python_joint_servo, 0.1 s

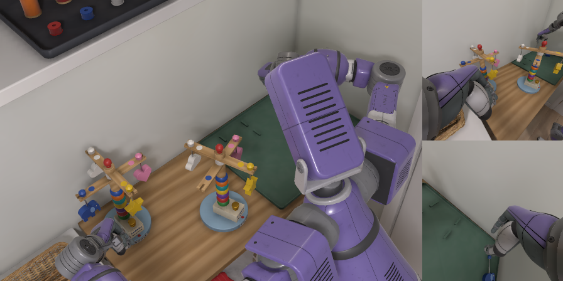R joints 110 76 -84 107 53 -77 41, 514 -434 192, -6 -29 -95, 98 -22 1, 20, tips 15 22 124, 15 71 126, 7 43 74, -10 40 66. L joints 93 86 -57 98 126 -73 -9, 422 323 267, -25 -43 -87, -87 50 0, 0, tips 21 -44 81, 18 -47 124, 6 -44 74, -10 -40 66. Torso joints 459. Base. Camera -219 680 1344, 47 -50 -72, -77 -63 -6
right.servo_j([1.914, 1.332, -1.458, 1.866, 0.926, -1.338, 0.711])
right.gripper.move(0.020)
right.move_thumb(0.015, 0.022, 0.124)
right.move_index(0.015, 0.071, 0.126)
right.move_middle(0.007, 0.043, 0.074)
right.move_ring(-0.010, 0.040, 0.066)
left.servo_j([1.616, 1.494, -0.997, 1.718, 2.203, -1.280, -0.148])
left.gripper.move(0.000)
left.move_thumb(0.021, -0.044, 0.081)
left.move_index(0.018, -0.047, 0.124)
left.move_middle(0.006, -0.044, 0.074)
left.move_ring(-0.010, -0.040, 0.066)
torso.move(0.459)
base.move(0.000, 0.000, 0.000)

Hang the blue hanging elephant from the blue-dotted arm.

right.servo_j([1.885, 1.324, -1.456, 1.791, 0.904, -1.362, 0.823])
right.move_thumb(0.015, 0.023, 0.124)
right.move_index(0.015, 0.071, 0.125)
right.move_middle(0.006, 0.043, 0.073)
left.servo_j([1.616, 1.494, -0.997, 1.717, 2.202, -1.280, -0.149])
left.move_index(0.017, -0.048, 0.124)
